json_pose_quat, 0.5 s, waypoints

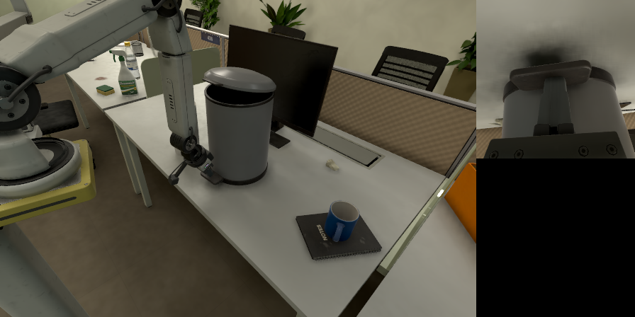R 477 167 47, 41 18 -89, -32 95 4, 0. Camera 256 -460 606, 37 71 -60, 89 -46 1
{"arm": {"position": [0.477, 0.167, 0.047], "rotation": [0.223, -0.154, 0.961, 0.056], "gripper": 0.000}}

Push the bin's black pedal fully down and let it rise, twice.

{"arm": {"position": [0.476, 0.167, 0.025], "rotation": [0.219, -0.154, 0.962, 0.055]}}
